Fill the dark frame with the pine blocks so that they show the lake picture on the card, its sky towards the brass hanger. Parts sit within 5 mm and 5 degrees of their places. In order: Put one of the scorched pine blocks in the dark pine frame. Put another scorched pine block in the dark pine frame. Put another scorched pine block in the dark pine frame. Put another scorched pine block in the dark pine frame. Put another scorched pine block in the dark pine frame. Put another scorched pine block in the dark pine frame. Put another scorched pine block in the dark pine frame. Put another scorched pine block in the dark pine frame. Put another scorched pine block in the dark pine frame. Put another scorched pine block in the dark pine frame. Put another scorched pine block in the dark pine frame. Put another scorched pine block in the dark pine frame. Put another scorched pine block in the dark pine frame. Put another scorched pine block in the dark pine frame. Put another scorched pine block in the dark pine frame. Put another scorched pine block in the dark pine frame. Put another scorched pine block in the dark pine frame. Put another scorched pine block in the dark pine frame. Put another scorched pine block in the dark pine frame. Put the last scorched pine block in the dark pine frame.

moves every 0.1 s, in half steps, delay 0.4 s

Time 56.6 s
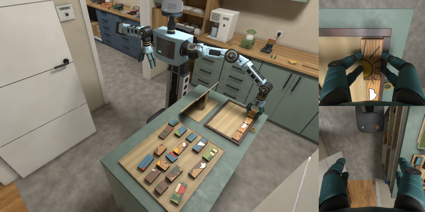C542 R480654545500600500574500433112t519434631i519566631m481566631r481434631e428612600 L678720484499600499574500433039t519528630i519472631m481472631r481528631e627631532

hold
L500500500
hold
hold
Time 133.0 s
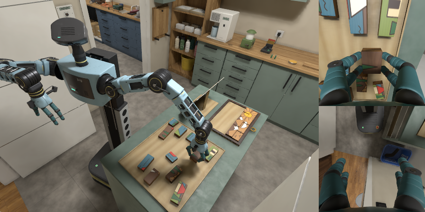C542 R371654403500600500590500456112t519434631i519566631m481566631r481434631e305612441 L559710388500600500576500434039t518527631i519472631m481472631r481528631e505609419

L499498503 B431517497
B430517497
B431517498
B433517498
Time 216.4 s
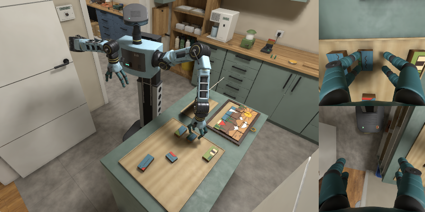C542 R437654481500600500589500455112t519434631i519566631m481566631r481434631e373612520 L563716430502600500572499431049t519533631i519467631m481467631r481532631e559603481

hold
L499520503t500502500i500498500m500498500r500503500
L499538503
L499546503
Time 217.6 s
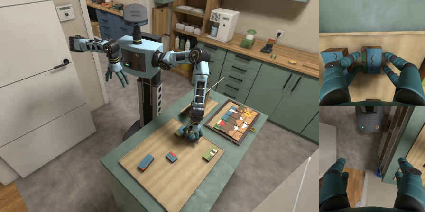C542 R437654481500600500589500455112t519434631i519566631m481566631r481434631e372612521 L558724430500600500572500431052t519534631i519466631m481466631r481535631e558607477

L499500503
Lt500495500i500505500m500505500r500495500
L499496503t500495500i500505500m500505500r500495500
L499492503t500495500i500505500m500506500r500495500
L499484503t500501500i500501500m500501500r500499500
L502462503t500497499i500506498m500506498r500495499
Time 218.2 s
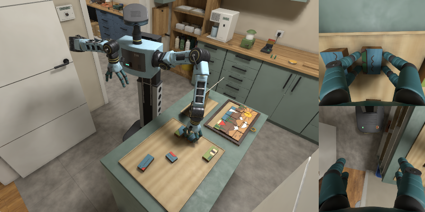C542 R437654481500600500589500455112t519434631i519566631m481566631r481434631e373612521 L558724430500600500572500431046t519531631i519469631m481469631r481532631e558607476

L512440505500496500500t500493498i500512497m500512497r500489498
L555430508501478502500t500489498i500516496m500516496r500484496
L600436515504454503500
L638456517506432506500
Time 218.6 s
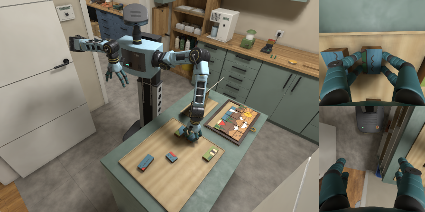C542 R437654481500600500589500455112t519434631i519566631m481566631r481434631e372612521 L558723430500600500572500431042t519529631i519471632m481471632r481529631e558607477

L652476523505416509500
L651490528505408509500
L641496538502404508500
L628498552502404508500
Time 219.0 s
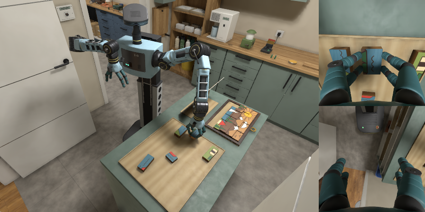C542 R437654481500600500589500455112t519434631i519566631m481566631r481434631e372612521 L565714431499600500578501437039t519528631i519472631m481472631r481528631e560602482

L616498564499402507500
L607498573498404508500
L598498578498404508500
L592498584496404509500
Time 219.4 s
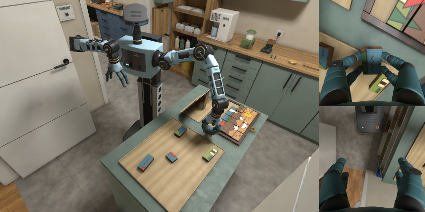C542 R437654481500600500589500455112t519434631i519566631m481566631r481434631e372612521 L588711434493600501598507479039t519528631i519472631m481472631r481528631e566606486

L586498585495404507500
L580498590494402506500
L575498593494404506500
L572498597493404504500
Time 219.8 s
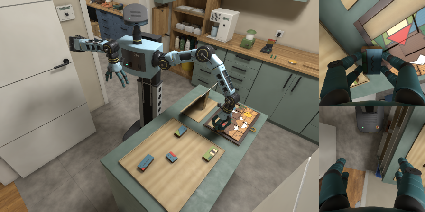C542 R437654481500600500589500455112t519434631i519566631m481566631r481434631e372612521 L605711444489599496594512531039t519528631i519472631m481472631r481528631e570609490

L570498601491404505500
L568498602490404503500
L567498604492402502500
L568498606491402500500
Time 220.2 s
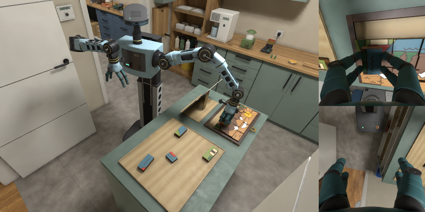C542 R437654481500600500589500455112t519434631i519566631m481566631r481434631e372612521 L618712457489599487565517574039t519527631i519472631m481472631r481528631e572610495

L570500610491404500500
L573500615492404498500
L576500620491404496500
L582500626493406495500
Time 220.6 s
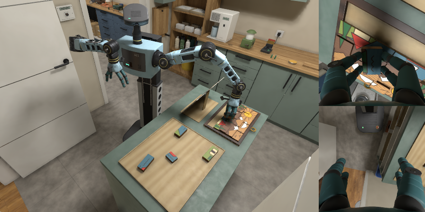C542 R437654481500600500589500455112t519434631i519566631m481566631r481434631e372612521 L630711472496597478519523595039t519527631i519472631m481472631r481528631e574610501

L583502628492410493500
L575502614494424494500e520536537
L560502590497442495500e518524565
L539502561500464496500e511512565
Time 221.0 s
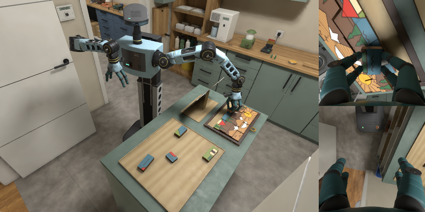C542 R437654481500600500589500455112t519434631i519566631m481566631r481434631e372612521 L641712489508596474469527591039t519527631i519472631m481472631r481528631e576611505

hold
L507500517
hold
hold
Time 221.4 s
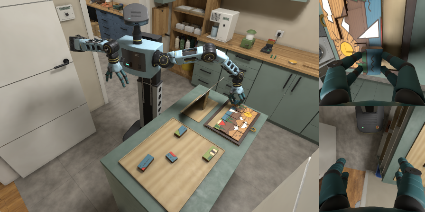C542 R437654481500600500589500455112t519434631i519566631m481566631r481434631e372612521 L654712507521595477434532568039t519527631i519472631m481472631r481528631e579616511

hold
hold
hold
hold
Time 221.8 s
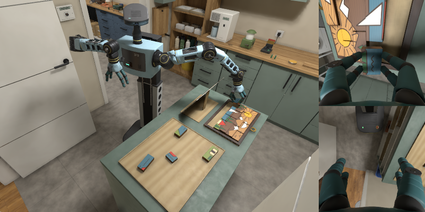C542 R437654482500600500589500455112t519434631i519566631m481566631r481434631e372612521 L656712512524595479429532563039t519527631i519472631m481472631r481528631e580617517

L497498502
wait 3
L498516501e503512514
L497530499500502500500e506522524
L494540494e505524522
L491538491e505520513
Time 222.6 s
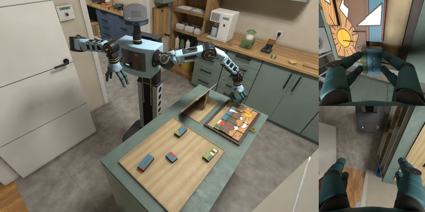C542 R437654481500600500589500455112t519434631i519566631m481566631r481434631e372612521 L656712511524595479429532563039t519527631i519472631m481472631r481528631e580617517

L490528494e503514510
L493520495e502512508
L498514497e502514512
L501510497e502514512
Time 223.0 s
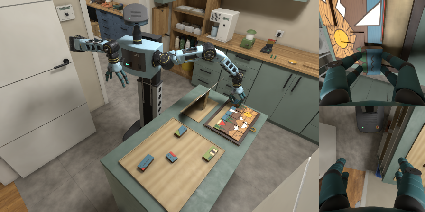C542 R437654481500600500589500455112t519434631i519566631m481566631r481434631e372612521 L656716511524595479430532563039t519527631i519472631m481472631r481528631e581619520

L502506499
hold
hold
hold
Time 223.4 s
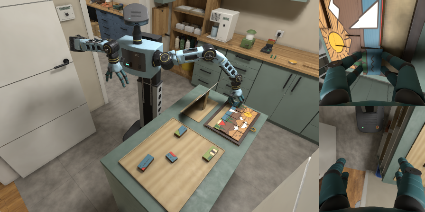C542 R437654481500600500589500455112t519434631i519566631m481566631r481434631e372612521 L655720510524595479430532564039t519527631i519472631m481472631r481528631e581621521

hold
Lt500493498i500511497m500511497r500489497
L498496501t500498499i500504499m500504499r500496499
L498494501t500501500i500499500m500499500r500501500
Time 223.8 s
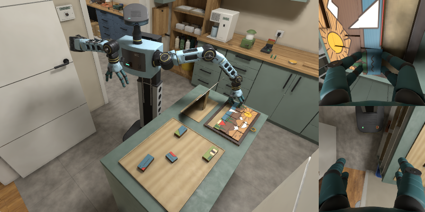C542 R437654481500600500589500455112t519434631i519566631m481566631r481434631e372612521 L655721510524595479430532564040t519528631i519472631m481472631r481528631e581622522

L498490501t500503500i500497500m500497500r500503500
L498478501t500503500i500496500m500496500r500503500
L495468498i500497500m500497500
L481460486
L459460468501500502500t500501500
L428468437505502504500
L400482411507502508500
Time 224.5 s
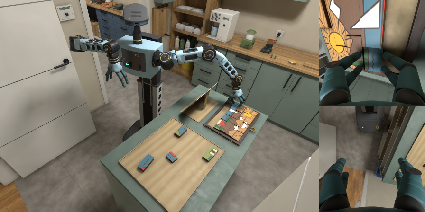C542 R437654481500600500589500455112t519434631i519566631m481566631r481434631e372612521 L656719509524595479430532564046t519531631i519469631m481469631r481531631e581621522

L380492391509502511500
L369498381511502515500
L367500373511502516500e454454402
L371500368514504517500e451468397
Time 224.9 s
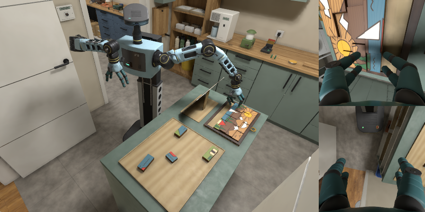C542 R437654482500600500589500455112t519434631i519566631m481566631r481434631e372612521 L649714504524595480430531564048t519532631i519468631m481468631r481532631e579613520

L383500359514504517500
L395500353514504517500
L412502343512502518500e444524380
L431502335512502518500e442546375
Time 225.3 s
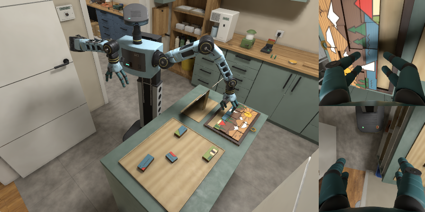C542 R437654481500600500589500455112t519434631i519566631m481566631r481434631e372612520 L630713485517597486428523566048t519532631i519468631m481468631r481532631e572602507

L454502331511502516500e446570379
L470502336511502515500e460588396
L486502359507502512500e481590428
L496502390
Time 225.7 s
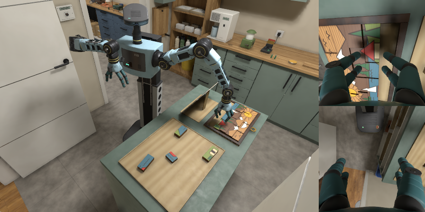C542 R437654481500600500589500455112t519434631i519566631m481566631r481434631e372612521 L614713462509599493428511569048t519532631i519468631m481468631r481532631e564601489

L501498433500500504500
L502496467
hold
hold
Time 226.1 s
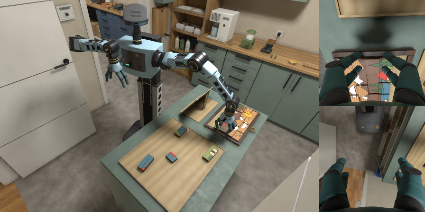C542 R437654481500600500589500455112t519434631i519566631m481566631r481434631e372612521 L610714437501600500429501570048t519532631i519468631m481468631r481532631e556612472

hold
hold
hold
hold
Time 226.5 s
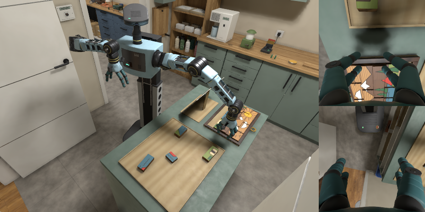C542 R437654481500600500589500455112t519434631i519566631m481566631r481434631e372612521 L610714431500600501428500570048t519532631i519468631m481468631r481532631e557618469

L499498503 B503499500
B512497500
B524494500
B536491499
L493498495 B545489499
